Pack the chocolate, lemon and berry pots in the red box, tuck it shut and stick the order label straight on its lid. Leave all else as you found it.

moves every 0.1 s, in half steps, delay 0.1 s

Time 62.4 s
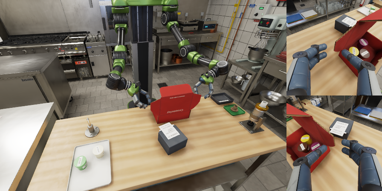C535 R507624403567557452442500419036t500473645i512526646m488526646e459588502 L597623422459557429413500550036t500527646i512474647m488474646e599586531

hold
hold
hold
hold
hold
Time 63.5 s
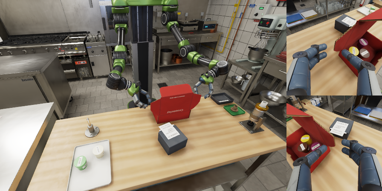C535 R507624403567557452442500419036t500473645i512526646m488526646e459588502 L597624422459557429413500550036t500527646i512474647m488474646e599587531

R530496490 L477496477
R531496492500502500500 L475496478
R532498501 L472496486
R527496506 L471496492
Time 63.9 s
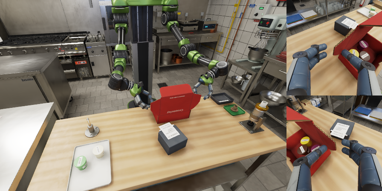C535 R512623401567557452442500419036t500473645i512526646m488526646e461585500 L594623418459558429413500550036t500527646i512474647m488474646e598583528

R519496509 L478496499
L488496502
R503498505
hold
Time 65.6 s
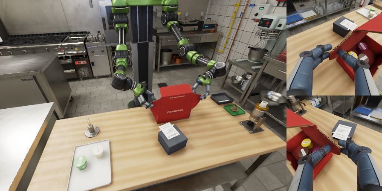C535 R516623401566557452441500419019t500484645i512517646m488523647e463586501 L591623417459557429413500550013t500515646i512487647m488482647e596583528

Rt500504500 Lt500501500i500506500
Rt500504500i500496500 Li500503500m500501500
Rt500504500 Lt500495499i500503498m500505499
Rt500504500i500496500 Lt500489496i500506496m500509497
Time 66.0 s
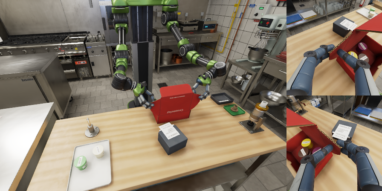C535 R516623401566557452441500419012t500489645i512513646m488523647e463586501 L591623417459558429413500550011t500516646i512493647m488481647e596583528

Rt500499500i500496500 Lt500486494i500508495m500511496
Lt500489495i500507497
Rt500503499i500499500m500497500
Rt500508497i500497498m500494499
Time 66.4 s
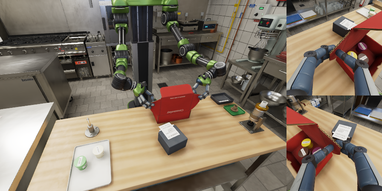C535 R515623401566557452441500419010t500490645i512510646m488523647e463586500 L590623417459558429413500550004t500511644i512496645m488485646e596583528

Rt500509497i500496498 Li500507497
R499498508500504500500t500505498i500497498 L497498508500496500500
R498498516500510500500t500505498i500495498 L494498515500490500500
R496500528500518500500t500506497m500494498 L490500527500480500500
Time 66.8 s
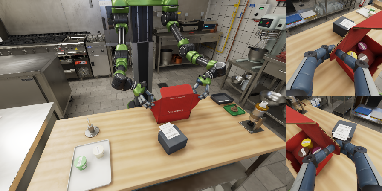C535 R516623401566557452441500419005t500493644i512510646m488521647e463586501 L591623417459558429413500550003t500511644i512496645m488486645e596584528

R496500540500526500500t500508496i500493497 L485500536500472500500
R500502542500536500500t500509496i500493497m500492497 L483502538500464500500
R503502539500542500500t500509496i500493497m500491497 L479502533500460500500
R507502533500546500500 L480502527498456500500
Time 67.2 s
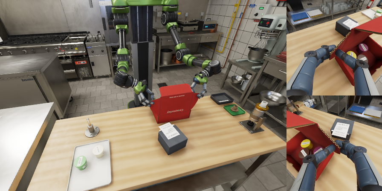C535 R515624406559558443431500428004t500494644i512509646m488521646e463598511 L589624421470558424407500537002t500510644i512497645m488485646e591597538

R510500530500546498500t500509496i500492497 L479502523498452502500
R512502528500548498500 L477502521498452502500
R514502528500548500500m500490497 L475502521500452500500t500493498m500508497
R516502529498546500500 L473502520500454500500
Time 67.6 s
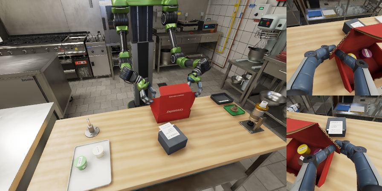C535 R516624410542558430414500449002t500495644i512509646m488521646e466609525 L586624425490557419401500512002t500510643i512497645m488485646e583609549

R518502529498542500500 L471502518500458500500
R522502529498534500500 L467502518498466500500i500508496m500509497
R526504532496524499500 L461504517496476499500
R530506532494516499500t500507497i500491496 L459508516494484499500t500493497i500509496
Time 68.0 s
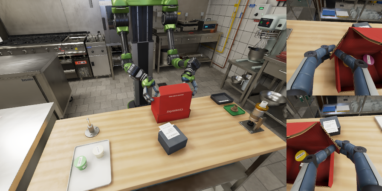C535 R518625415523557422404500472001t500496643i512509646m488519646e469615535 L582625428511558419401500487001t500509644i512496645m488486645e576615557

R529510534490508497500 L457512518490490499500i500510496m500505498
R527516534486504496500t500507497i500489495m500496498 L459516518486496496500m500503499
R522520533482502496500t500508497i500488495m500497499 L465522521482498496500i500512495
R516526533478500497500i500487495m500499500 L471528522478502495500i500513494m500500501
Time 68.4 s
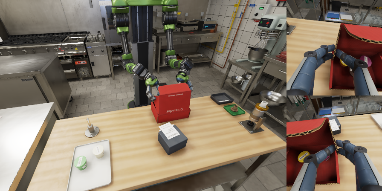C535 R523626419518553417402501479000t500496644i512510646m488515644e470618542 L576626431518553417402499479000t500509644i512495646m488491644e571618564

R510532532475498494500 L476534525477502495500i500512494m500503499
R504538529473498494500t500507497i500487495m500498500 L482538526475502492500
R498542528473498494500i500487495m500498499 L488544527473502492500t500493498
R493544523472498496500 L494546525473502492500
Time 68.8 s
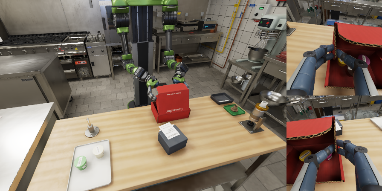C535 R525630425519541411402501480000t500496644i512511646m488513644e468621551 L573630434519541411402499478000t500509644i512493646m488493644e569621573

R491544521472498496500 L499548524473502492500
R490544515472498496500t500508496i500486495m500499500 L503546519475502492500
R488538510477500495500 L506542515477502493500t500493497i500514494
R489530507482500497500 L505532511484500496500
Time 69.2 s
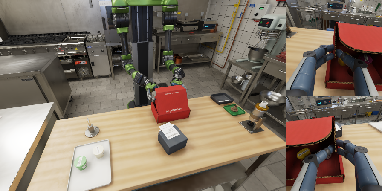C535 R523637428520525405402501479000t500496645i512511646m488512644e465624558 L572636439520525405402499479000t500510645i512493645m488493643e568624581

L503520507490500497500
hold
hold
hold
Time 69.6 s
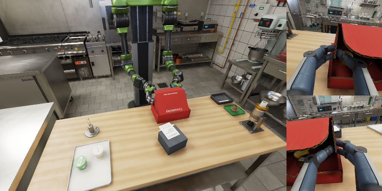C535 R522640429520517404402500480000t500496645i512510646m488513644e464624560 L573640440521517404402500479000t500510645i512495645m488493644e568624583

hold
Rt500504498i500494498 Li500512495m500503499
Rt500501500i500499500m500501500
Rt500499500i500501500m500502500
Rt500497500i500503500m500503500
Rt500496499i500503499m500504500
Ri500503500m500502500
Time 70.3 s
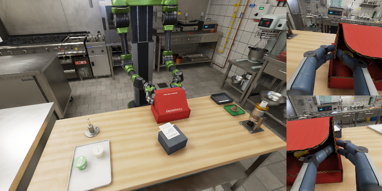C535 R522640429520517404402500479004t500493645i512513647m488515644e464624560 L573640440521517404402500479000t500510645i512495645m488493644e568624583

Rt500498500i500502500m500498500
Rt500494501i500501500m500498501
R496498514t500494501m500497501
R491498535t500494501m500499502
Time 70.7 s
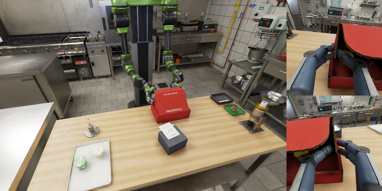C535 R522640429520517404402500479010t500488645i512515646m488515645e464624560 L573640440521517404402500479000t500510645i512495645m488493644e568624583

R486500557m500500501
R480500572 Li500511495m500504498
R474496581
R467488588504498501500
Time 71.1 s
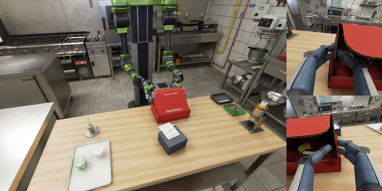C535 R520640438520518404402500479014t500484645i512515646m488514646e462625567 L573640440521517404402500479000t500510645i512495645m488493644e568624583

R479466578510494503500
R500436555521488509500
R525414524528484514500
R539406497534484517500
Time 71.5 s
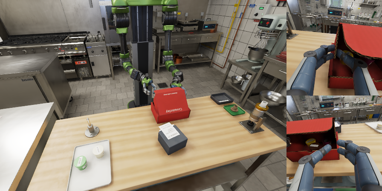C535 R518634450524525406403499475014t500484645i512515646m488514646e458626579 L573640440521517404402500479000t500510645i512495645m488493644e568624583

R547412478538484517500
R551422465538484515500
R557434452538484515500
R561446440538484514500
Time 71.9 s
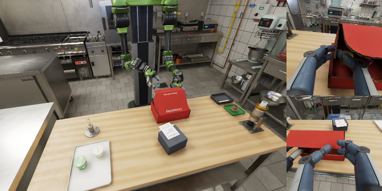C535 R526620446530546417406496465014t500484645i512515646m488514646e463625565 L573640440521517404402500479000t500510645i512495645m488493644e568624583

R566462431538484514500
R567478423538482514500
R570496421538482515500
R570512419538482515500
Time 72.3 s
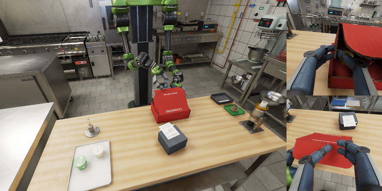C535 R537615434532566432411498455014t500484645i512515646m488514646e473617540 L573640440521517404402500479000t500510645i512495645m488493644e568624583

R564528432534484515500
R549538454527488512500
R531542482517492508500
R511536508 L498502500
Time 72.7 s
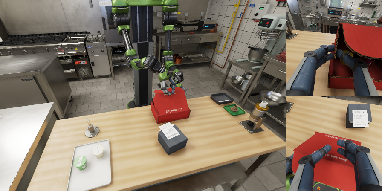C535 R548620424531580449415500448014t500484645i512515646m488514646e482602520 L573640440521517404402500479000t500510645i512495645m488493643e568624583

R500526516504498503500
R496514516
Lt500494497m500505497
hold
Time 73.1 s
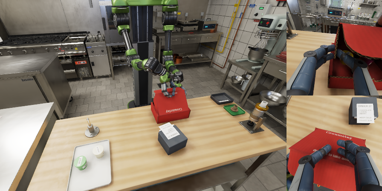C535 R548625425531582452416500446014t500484645i512515646m488515646e483602520 L573640440521517404402500479000t500510645i512495645m488493643e568624583

hold
Rm500500501
R498500502
hold
R498502500
hold
R498502500
Rm500501500
hold
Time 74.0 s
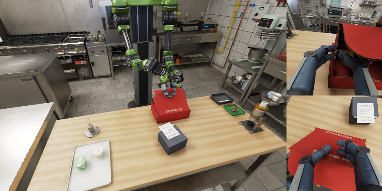C535 R548625425531582452416500446014t500484645i512515646m488514647e483602520 L573640440521517404402500479000t500510645i512495645m488494643e568624583

hold
Rm500501500 Lt500497499i500505498m500502499
Lt500499500i500501500m500500501
Lt500501500i500499500m500498500
R498500502 Lt500503500i500497500m500497500
hold
Rm500502500
Lm500501500
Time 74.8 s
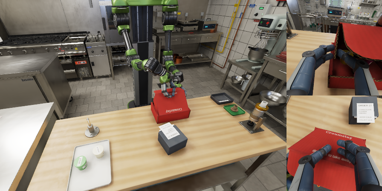C535 R548625425531582452416500446014t500484645i512515646m488514646e483602520 L573640440521517404402500479005t500514645i512492645m488491643e568624583

Lm500502500
Rm500502501 L496498514t500501500i500495500m500499501
L491498535t500502500i500494501m500496502
L486498559m500495502
L485498575i500497501m500496502
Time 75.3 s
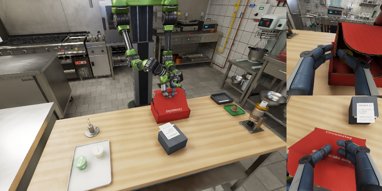C535 R548625425531582452416500446014t500484645i512515646m488515646e483602520 L572640442521517404402500479009t500515645i512488646m488489644e568624585

L488498587i500498501m500497502
L491496596m500498501
R498500502 L474484585500506500500
R497502506 L442464556500514500500m500499500
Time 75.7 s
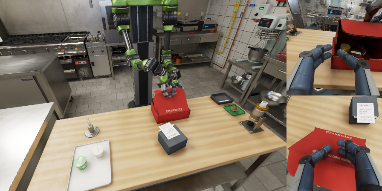C535 R548625425531582452416500446014t500484645i512515646m488516647e483602520 L571640457520517404402500479013t500516645i512486647m488486646e566626598

R497506510m500500501 L412446522500520500500t500500501
R496512512 L396438491500522500500
R496514514 L399442474500524500500
R496514514 L410450463500522500500
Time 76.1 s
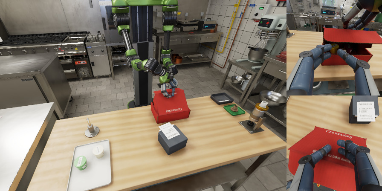C535 R548626426531582452416500446014t500484645i512515646m488516647e483603521 L556632461510518402401500490013t500516646i512486647m488485646e566626604

R496514514 L435472462500518500500
R496512512m500499500 L462498468
R499510510 L485514480
Rm500500499
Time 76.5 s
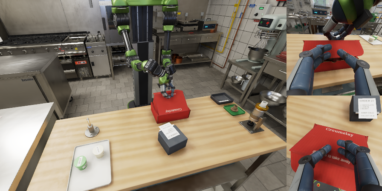C535 R547629428531582452416500446014t500484645i512515646m488515647e482604523 L546628455501518402400500499013t500516646i512486647m488485646e566626596

L500506498
R499500504
hold
Rm500499500
Rm500498500
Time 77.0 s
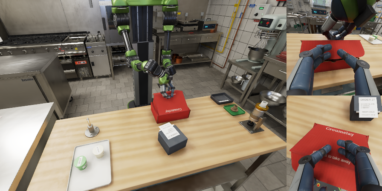C535 R547629429531582452416500446014t500484645i512515646m488516647e482605523 L546630454501518402400500499013t500516646i512486647m488485646e566626595

hold
hold
L498498500
hold
hold
Rm500498499 L500500502
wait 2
L500504500
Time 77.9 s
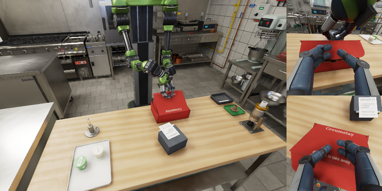C535 R547629429531582452416500446014t500484645i512515646m488515647e482605523 L546630453501518402400500499013t500516646i512486647m488485646e566626595

R497498504 L500510498
Rm500498500 L499514494
R495498503 L499518492498500500500
Rm500498500 L499520490
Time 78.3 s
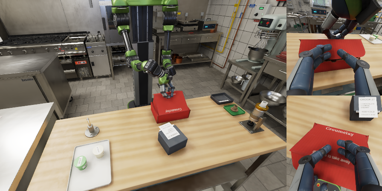C535 R547629429531582452416500446014t500484645i512515646m488515647e482605523 L546631453501518402400500499013t500516646i512486647m488485646e566626594

R495500503 L500522488496500499500
R495500503 L500520486496500499500
L503520482494500501500
R497500504 L503516480492500501500
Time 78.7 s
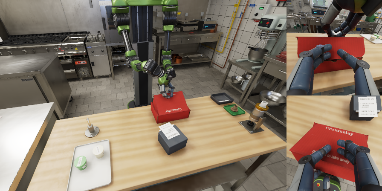C535 R547629429531582452416500446013t500484645i512515646m488514647e481605524 L546635450501516401400500499013t500516646i512486647m488485646e566625593

L503514478490500501500m500500501
R497502504m500501500 L503512476488500500500
L505510477486500500500
R497502504 L505506477486500500500
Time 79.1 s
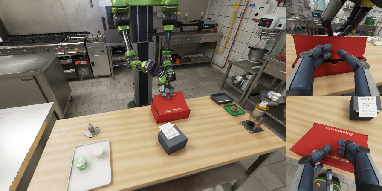C535 R546629429531582452416500446013t500484645i512515646m488514646e481605524 L547638447501510400400500499013t500516646i512486647m488486647e566625589

L505502480488500498500
R497502504m500501500 L504498486m500498501
Rm500501500
Lm500497501
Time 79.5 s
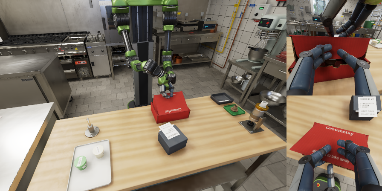C535 R546629429531582451416500446014t500484645i512515646m488514646e481605524 L547638444501504400400500499012t500516646i512486647m488487646e566625586

Rm500501500 Lm500496501
Li500499500
Rm500501500 Lm500495501
R497504506 L498498500
R497508508 L498504502m500495502
R494514511500502500500m500501501 L495508505500502500500m500495502
R492520513 L495512507m500495502
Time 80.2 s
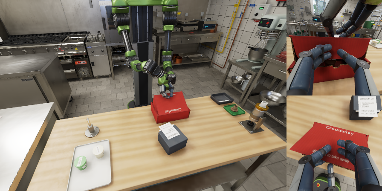C535 R546630429531582451416500446014t500484645i512515646m488515646e481606524 L547639444501504400400500499013t500516646i512485646m488486646e566625585

R492522515 L495512509
R494522513 L497510510
R496520512 L497504518
R497518510 L498498530
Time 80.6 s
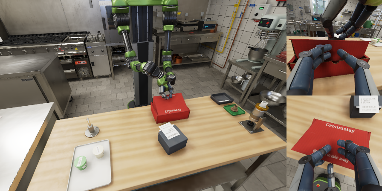C535 R545633431531582451415500447014t500484645i512515646m488515647e480608526 L547641445500504400400500500014t500516646i512485646m488485647e566625586

R497518510 L498492544
R497518510 L498490554m500499501
R496520512 L498490556m500502499
R496522512m500502501 L497492552m500503499
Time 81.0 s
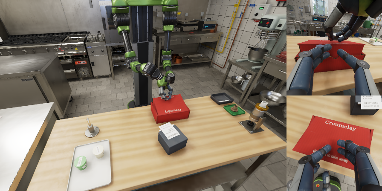C535 R545636432530582451415500447014t500484645i512515646m488515647e480609528 L547641452500504400400500500015t500516646i512485647m488482648e566625593

R497524510 L498494540
R497526508m500501500
R499524506
R499524506
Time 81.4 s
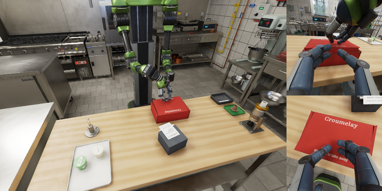C535 R545640434530582451415500447014t500484646i512515646m488515647e479610529 L546640458500504400400500500014t500516646i512485647m488484647e566626600

R499522506
R499520506
R499514504
R499508504
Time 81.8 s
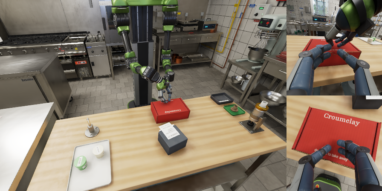C535 R545643434530582451415500447014t500484645i512515646m488516647e479611531 L546640458500504400400500500014t500516646i512485647m488484647e566626600

Rm500499500
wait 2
R497476510t500494500i500506500m500506500 L507498497507500505500
R496452514500498500500m500507500 L515494492517500508500
R491438507493488503500 L526488488526502514500
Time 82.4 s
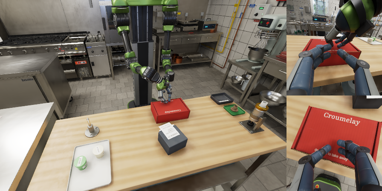C535 R545644435530582451415500447016t500483646i512516646m488517647e479611531 L547640458500505400400499500014t500516646i512485647m488484647e566626600

R488448498487478508500m500502500 L534486485534502517500
R484466488482470512500 L539486481538502519500
R485484480480466513500m500499500 L541488480540502520500
R485494476478464513500 L542488478540500520500
